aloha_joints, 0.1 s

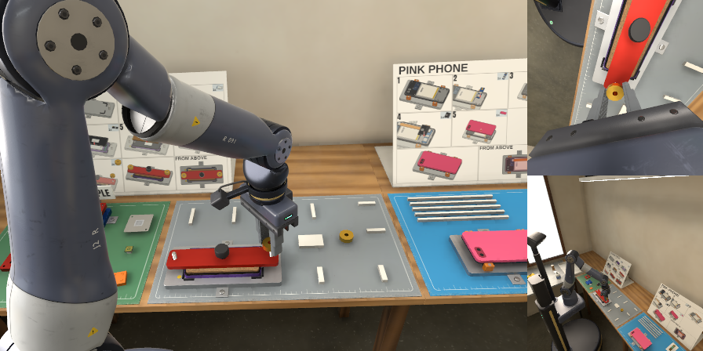R joints 52 24 103 -1 53 -167, 287 -292 69, -1 0 -100, 90 43 -1, 29. Torso joints 422. Base. Camera -196 -207 596, 79 -13 -60, -20 -98 -4
[0.905, 0.421, 1.802, -0.010, 0.922, -2.918, 0.27, 0.422, 0.000, 0.000, 0.000]

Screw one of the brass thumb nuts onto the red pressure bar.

[0.907, 0.428, 1.799, -0.010, 0.918, -2.923, 0.21, 0.422, 0.000, 0.000, 0.000]
